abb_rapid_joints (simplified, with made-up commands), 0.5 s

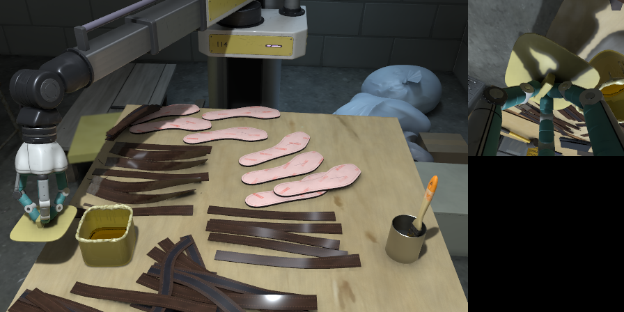R joints 22 188 185 8 -70 -113, 896 -304 103, 37 -1 -93, 0 100 -1, 7, tips 0 -16 146, 8 5 144, -7 5 144. Torso joints 433. Camera 1518 137 704, -82 -9 -57, -10 99 0
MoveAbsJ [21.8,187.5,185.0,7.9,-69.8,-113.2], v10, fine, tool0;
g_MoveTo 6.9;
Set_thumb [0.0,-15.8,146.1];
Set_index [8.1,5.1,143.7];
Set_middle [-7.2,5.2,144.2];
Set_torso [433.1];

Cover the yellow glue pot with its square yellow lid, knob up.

MoveAbsJ [21.6,189.3,186.9,7.4,-70.7,-112.9], v40, fine, tool0;
g_MoveTo 0.0;
Set_thumb [0.0,-1.7,138.9];
Set_index [7.2,-3.9,141.7];
Set_middle [-6.1,-4.8,141.1];
Set_torso [453.4];
